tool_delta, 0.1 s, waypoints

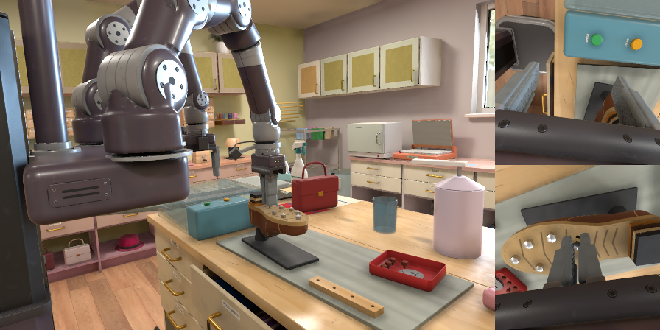R 48 218 877, 1 100 0, -48 0 88, 10. L -153 166 1029, 0 100 -1, 88 0 48, 94. Base. Camera 1178, -1 14 99, 100 5 0

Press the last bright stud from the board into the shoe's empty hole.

R499501512500501499490 L500500500 B501500501
